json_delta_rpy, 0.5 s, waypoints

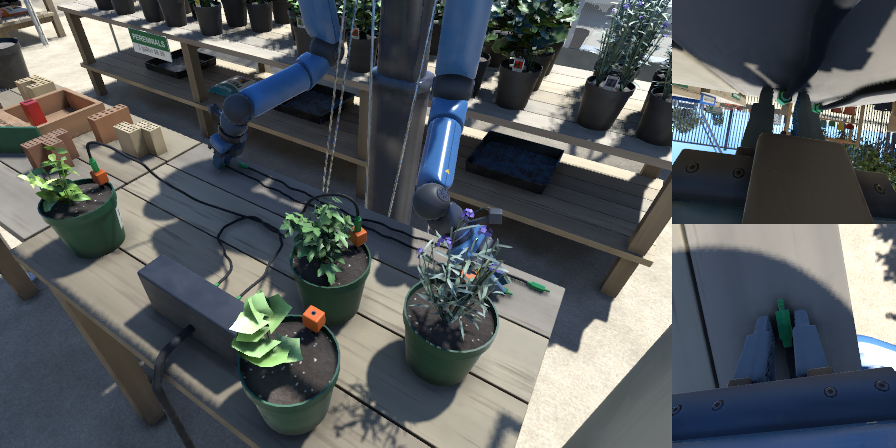R 273 -368 18, -1 -50 -87, -100 3 0, 22. L 291 457 19, 2 79 -62, -100 2 -1, 22. Base. Camera 946 491 669, -63 -42 -65, -56 83 0

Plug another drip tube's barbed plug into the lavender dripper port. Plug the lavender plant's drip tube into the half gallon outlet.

{"right": {"position": {"x": -0.7, "y": 0.2, "z": -0.5}, "grip": 0.00}, "left": {"position": {"x": 0.6, "y": -0.9, "z": -0.2}, "rotation": {"roll": 0.1, "pitch": 0.1, "yaw": 0.5}, "grip": 0.00}}
